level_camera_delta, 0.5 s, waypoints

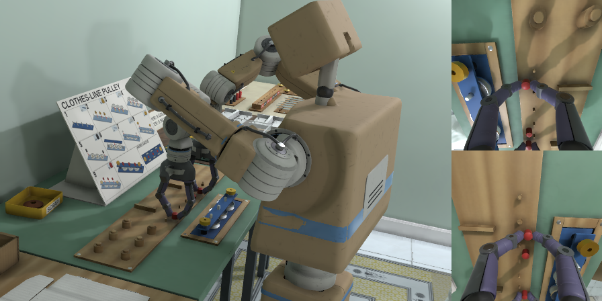R -19 610 1438, -1 100 0, 95 1 -31, 12, tips 0 -12 146, 0 16 146. L -76 610 1264, 0 100 -1, -95 0 31, 12, tips 0 13 146, 0 -15 147. Base. Camera 635, 3 32 95, 100 -9 0

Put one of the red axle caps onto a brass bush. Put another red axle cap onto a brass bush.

R507465493500500500488t500504499i500494498 L508464499500500500488t500495498i500508497 B500500500
